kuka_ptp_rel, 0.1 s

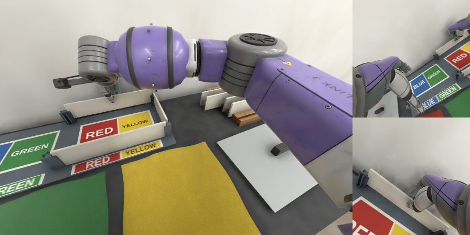R joints 132 14 -92 86 48 -73 74, 667 48 74, 22 1 -98, 97 10 22, 1, tips 15 39 124, 20 54 125, 3 54 125, -12 54 121. L joints 126 78 -46 112 86 -99 30, 470 360 228, 0 0 -100, -100 0 0, 96, tips 15 12 123, 21 -106 124, 4 -106 125, -12 -107 122. Torso joints 246. Base. Head -20 41. Camera 212 -29 335, 71 -26 -66, -34 -94 0

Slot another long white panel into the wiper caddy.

R: PTP_REL {A1 -0.34, A2 0.23, A3 -0.09, A4 0.28, A5 -0.51, A6 0.43, A7 0.19}
R: GRIP(0.0)
